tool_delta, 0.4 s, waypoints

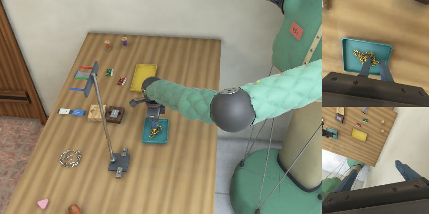R -48 554 1554, 0 100 0, -45 0 89, 110. L -63 1175 1010, 0 100 0, 14 0 99, 26. Camera 2062, -2 73 68, 100 3 0

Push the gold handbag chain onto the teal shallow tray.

R500500500500500500500 L500501501500500500513
